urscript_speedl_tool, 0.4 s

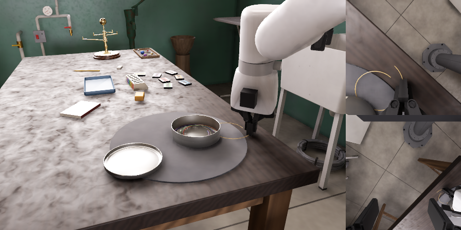R 395 132 740, 0 100 0, -59 0 -81, 89. L 192 309 609, 7 99 13, 87 0 -49, 0. Camera 1155, -1 42 91, 100 1 0

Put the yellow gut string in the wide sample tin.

speedl(in_tool([0.000, 0.000, 0.000, 0.00, 0.00, 0.00]), a=5) # right
rq_move(0) # right
speedl(in_tool([0.044, 0.030, -0.043, 0.00, 0.00, 0.02]), a=5) # left
rq_move(255) # left
